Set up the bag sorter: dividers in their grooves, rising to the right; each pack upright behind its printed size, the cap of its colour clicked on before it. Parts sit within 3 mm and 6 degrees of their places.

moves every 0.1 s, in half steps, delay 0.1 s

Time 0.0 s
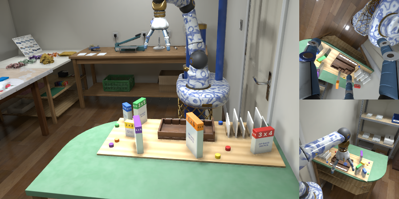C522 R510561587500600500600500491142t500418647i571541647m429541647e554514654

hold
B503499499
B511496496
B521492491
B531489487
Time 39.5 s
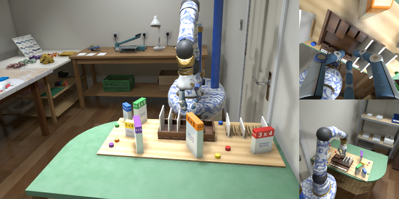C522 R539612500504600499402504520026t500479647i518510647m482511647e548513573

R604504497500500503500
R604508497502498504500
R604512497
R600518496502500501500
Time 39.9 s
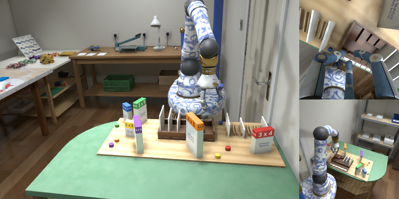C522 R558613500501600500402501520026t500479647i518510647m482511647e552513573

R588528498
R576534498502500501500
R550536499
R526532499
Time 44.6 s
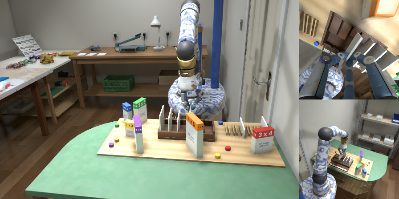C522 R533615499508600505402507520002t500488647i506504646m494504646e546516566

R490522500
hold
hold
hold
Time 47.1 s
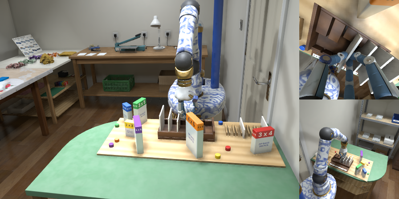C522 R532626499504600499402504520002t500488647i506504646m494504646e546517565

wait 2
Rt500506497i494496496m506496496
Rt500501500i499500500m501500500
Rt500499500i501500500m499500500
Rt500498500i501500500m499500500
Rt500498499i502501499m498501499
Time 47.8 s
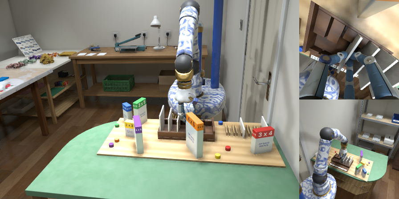C522 R532627499504600499402504520006t500486647i507505647m493506647e545517564

Rt500498499i502501499m498501499
Rt500494500i508504500m492504500
Rt500495500
Rt500498500i506503501m494503501
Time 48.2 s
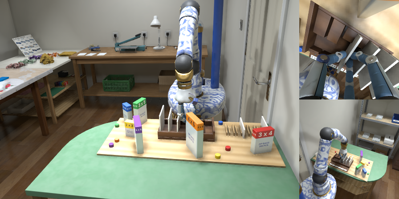C522 R532627499504600499402504520015t500481647i512508646m488508646e545517564

Rt500501500
Rm498500500
R497498500i501500500
Rm499500500
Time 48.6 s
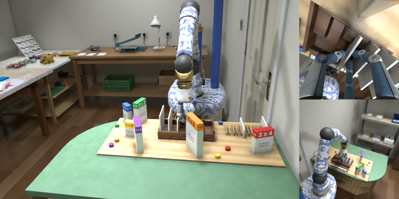C522 R532627499504600499402504520022t500481647i516510646m484509646e545517564

hold
hold
R500480500
R503460500t500498500i502501500m498501500
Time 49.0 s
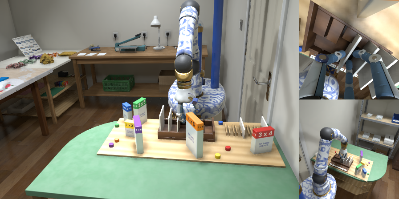C522 R531626499504600499402504520022t500481647i516510646m484509646e546516565

R518450499
R540452497
R569462494
R593474491502500501500
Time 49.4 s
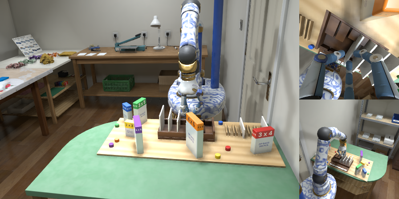C522 R539616499504600498402504520026t500479647i518511646m482510646e548514570

R609488490
R611496490
R610502491500500500500
R610504491502500501500
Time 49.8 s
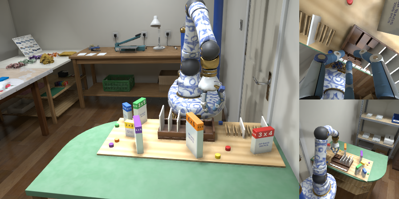C522 R562615497502600499402502520026t500479647i518511646m482510646e554515569

R610504491e523512475
R610504489500500500500
R609506490
R609508490500500500500
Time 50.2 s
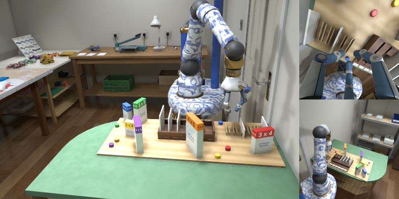C522 R585616494501600500402501520026t500479647i518511646m482510646e560518563

R609510490
R607514489500500500500
R598524492
R585532493500500500500
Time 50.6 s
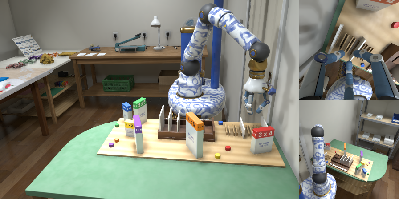C522 R607619492500600501402500520026t500479647i518511646m482510646e570523556

R558536495
R531536498
R510522500
hold
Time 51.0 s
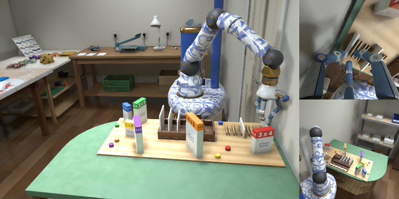C522 R616626492500600501402500520026t500479647i518511646m482510646e575528552

hold
hold
R500514500
R498528499
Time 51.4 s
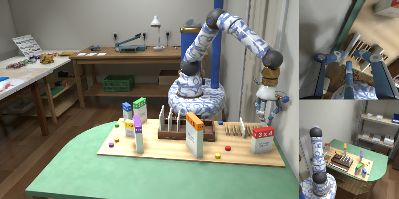C522 R616627492500600500402500520026t500479647i518511646m482510646e575528552

R498532499
R500528500
R499518502
hold
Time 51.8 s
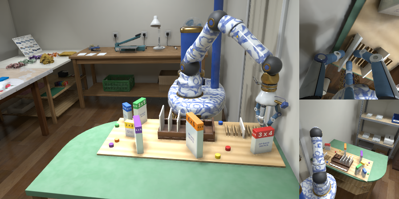C522 R616633492500600501402500520026t500479647i518511646m482510646e576530550

hold
Rt500503500i498499500m502499500
Rt500505500i496497500m504498500
Rt500505500
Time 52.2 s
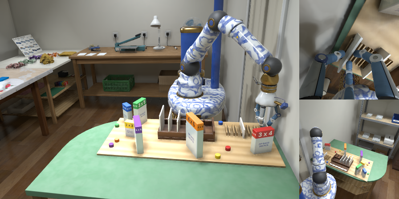C522 R616633492500600500402500520022t500482647i516510647m483510646e576529550

Rt500505500i496497500m504498500
Rt500505500i496498500m504498500
Rt500505500i496498500m504498500
Rt500505500i495498500m504497500
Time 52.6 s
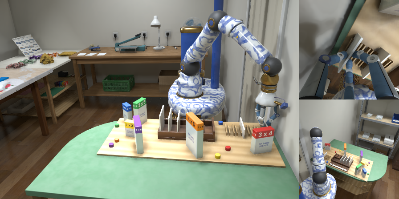C522 R616633492500600500402500520012t500487647i512507647m488508647e576529550

Rt500500499i500499500m504497500
Rt500499499m505497499
Ri501500499m505496499
Rm505496500
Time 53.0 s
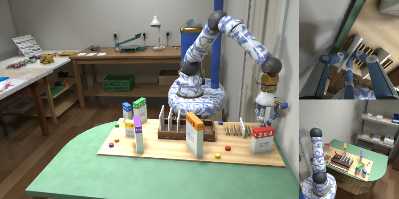C522 R616633491500600500402500520009t500486647i512507647m492506647e576529550

Rt500504498i495497498m503497498
Rt500509496i490494495m507495494
Rt500513494i486492492m511492491
Ri490493494
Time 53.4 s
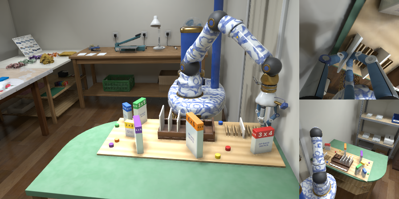C522 R616633491500600500402500520003t500488646i507505645m494505646e576529550

hold
Ri492493495
Rm509491493
hold
R500496500
R500480500
R497460500
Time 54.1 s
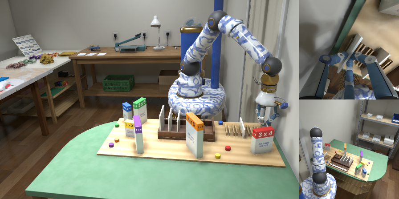C522 R616631491500600501402500520003t500488646i507505645m494505646e576529550

R482446501i493492494m509490493
R460442503
R431450506501500498500
R406460506
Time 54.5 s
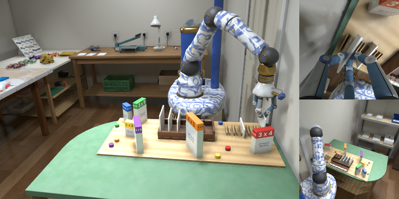C522 R610621492500600500402500520003t500488646i507504645m494504645e572525554

R391472507504500498500t500511495i490494494m511493493
R388480507
R388486507503500500500
R388488507503500500500
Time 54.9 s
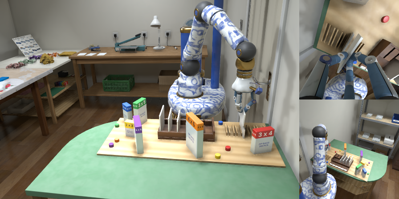C522 R585616494502600502402502520003t500488646i506505645m495505646e560518562

R388490507504502498500
R388490507
R387494509503500500500
R390498509503500500500
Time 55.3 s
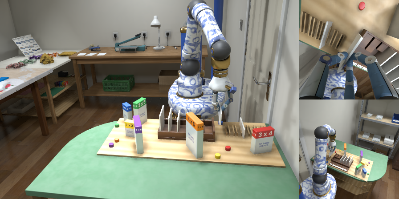C522 R564614495504600503402503521003t500488646i506505645m495505646e554516566

R396510506503500500500
R409520506
R438528504500500500500
R466530502500500500500
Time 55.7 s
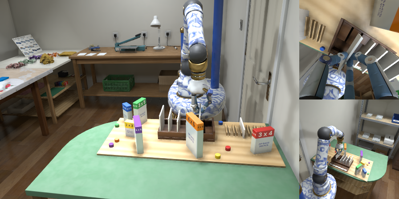C522 R543618497505600505402504520003t500488646i506505645m495505646e548516565

R487520501
R497508500
hold
hold
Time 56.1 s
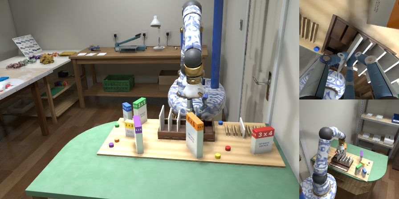C522 R541620497505600505402504521003t500488646i506505645m495505646e548517564

R500504500498500496500
R500508500498498493500
R499508502
R500508500
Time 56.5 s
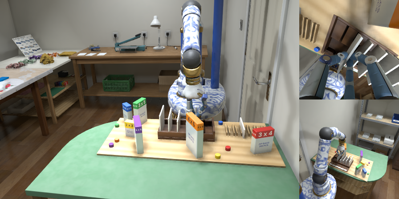C522 R541622497508600504402507520003t500488646i506505645m495505646e547517564

R500508500
R500510500
R498508499
R500506497498500499500
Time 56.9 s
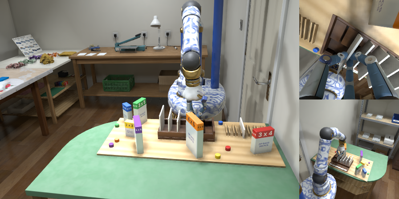C522 R541623497508600504402507520003t500488646i506505645m495505646e547517563

R500506500494500501500
R501508506490500503500
R501506506492500501500
hold
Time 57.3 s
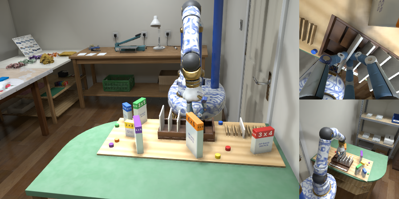C522 R541625497507600499402507519003t500488646i506505645m495505646e547517565

hold
hold
R500508500
R500518503497500500500
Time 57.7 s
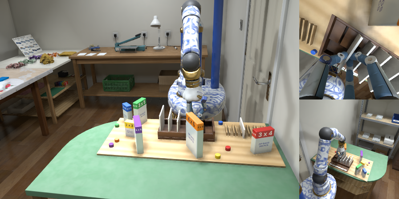C522 R541626497508600499402508519003t500488646i506505645m495505646e547517564

R500524503
R500522500
R500514500
hold
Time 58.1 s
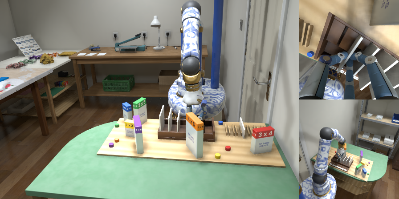C522 R541630497507600498402508519003t500488646i506505645m495505646e547518563

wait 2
Rt500508496i493495495m508494494
Rt500503499i497498499m503498499
Rt500499500i501500500m499500500
Rt500499500i501501500m499500500
Rt500498500i502501500m498501500
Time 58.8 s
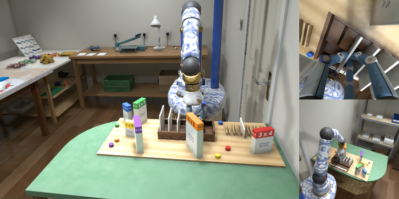C522 R541630498507600498402508519006t500486647i508506645m493506646e547518563

Rt500498500i502501500m498501500
Rt500495499i505502500m493503500
Ri506502501m492503500
Ri506502501
Rt500499500
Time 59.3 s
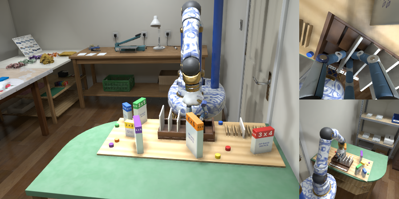C522 R541630498507600498402508519016t500482646i512508645m488508646e547518563

Rm498501501
R498498499i501501501
hold
R497498500
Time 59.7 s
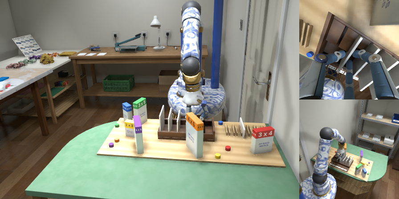C522 R541630498507600498402508519022t500481646i516510647m484510647e547518563

hold
hold
hold
R500480500
R503458500t500498501i502501500m498501500
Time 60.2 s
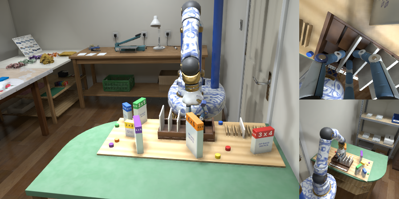C522 R541630498507600498402508519022t500481646i516510647m484510647e547517564

R521446498
R544450497502500501500t500499500m498500500
R574462497502500504500
R600478496502500504500
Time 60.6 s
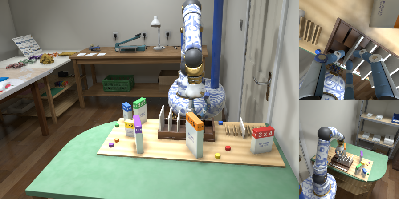C522 R547619497507600498402507519026t500479647i518511647m482511647e550515569

R614490497502500504500
R616502498502500504500
R613508498502500504500e525510479
R611516497502500504500
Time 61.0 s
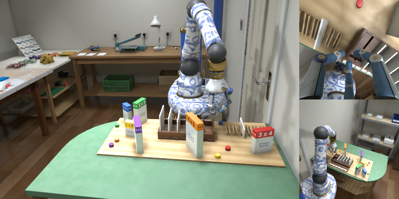C522 R570618497503600499402503519026t500479647i518511647m482510647e556516566

R601526497500500503500
R590534499500500503500
R560538499
R533538499
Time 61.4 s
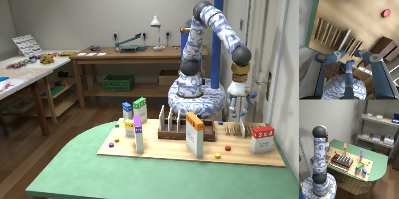C522 R590624496499600500402499519026t500479647i518511647m482510647e563520559

R510524500
hold
R500498500
hold
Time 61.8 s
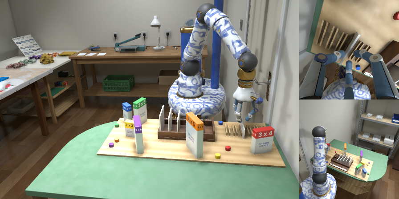C522 R593628496500600500402500520026t500479647i518511647m482510647e564521558

hold
R500514500
R497528500
R497534500
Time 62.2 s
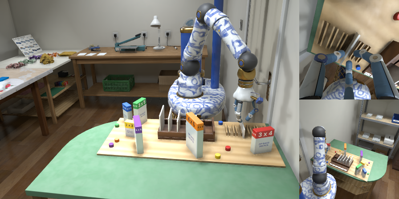C522 R593629496500600500402500520026t500479647i518511647m482510647e564521557

R499530502
R500518500
R500506500
hold
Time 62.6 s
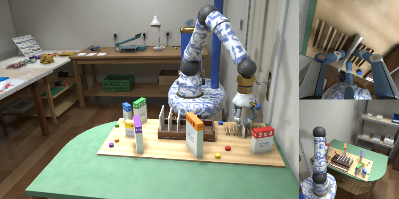C522 R593635496500600500402500520026t500479647i518511647m482510647e565523555

Rt500503500i497498500m503499500
Rt500505500i495497500m505497500
Rt500505500i495497500m505497500
Rt500505500i495497500m505497500
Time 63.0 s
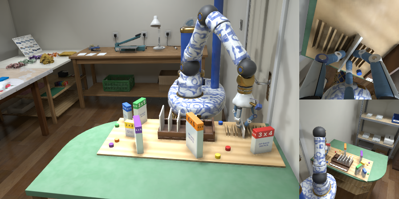C522 R593635496500600500402500520021t500482647i516509647m484509647e565523555

Rt500505500i495497500m505497500
Rt500505500i495497499m505497499
Rt500500499i495496499m506497499
Rt500499499i495496499m501500499
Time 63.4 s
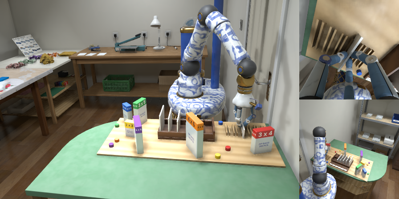C522 R593635496500600500402500520009t500487647i510506647m490506647e565523555

Ri495496499
Rt500502499i499499499m502498499
R500500500t500507498i495497497m507495497
Rt500511495i491494493m512493493
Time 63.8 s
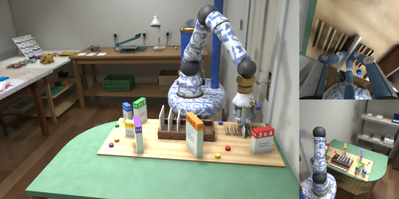C522 R593635496500600500402500520006t500485647i507505647m492505646e565523555

Rt500512494i488492491m513492492
Ri488491492m511492493
hold
hold
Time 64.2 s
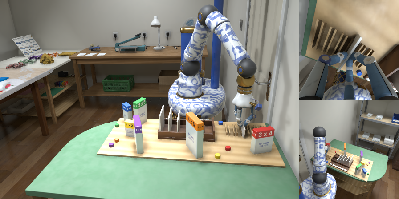C522 R593635496500600500402500520002t500487646i506504646m494504645e565523555

R500482500
R498464499
R490448500
R474440501501500498500
